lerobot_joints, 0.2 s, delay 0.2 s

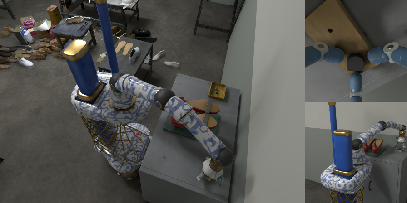R joints 22 62 -6 46 6 73 45, 635 -256 23, -1 1 -100, 33 -95 -1, 35, tips 0 -26 132, 22 13 132, -22 13 133. Torso joints 552. Base. Camera 452 -600 986, -19 56 -81, 94 34 2
{"j1.pos": 21.7, "j2.pos": 61.8, "j3.pos": -6.1, "j4.pos": 46.3, "j5.pos": 5.8, "j6.pos": 72.9, "j7.pos": 44.6, "grip.pos": 25, "thumb_x.pos": 0.0, "thumb_y.pos": -25.6, "thumb_z.pos": 132.2, "index_x.pos": 22.0, "index_y.pos": 12.6, "index_z.pos": 132.5, "middle_x.pos": -22.0, "middle_y.pos": 12.6, "middle_z.pos": 132.8, "t1.pos": 552.4, "forward.pos": 0.0, "left.pos": 0.0, "turn_left.pos": 0.0}

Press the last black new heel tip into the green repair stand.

{"j1.pos": 21.8, "j2.pos": 61.8, "j3.pos": -6.1, "j4.pos": 46.3, "j5.pos": 5.8, "j6.pos": 72.8, "j7.pos": 44.6, "grip.pos": 16, "thumb_x.pos": 0.0, "thumb_y.pos": -19.6, "thumb_z.pos": 132.2, "index_x.pos": 17.8, "index_y.pos": 10.5, "index_z.pos": 132.4, "middle_x.pos": -15.9, "middle_y.pos": 9.1, "middle_z.pos": 132.9, "t1.pos": 552.4, "forward.pos": 0.1, "left.pos": -0.1, "turn_left.pos": 0.0}
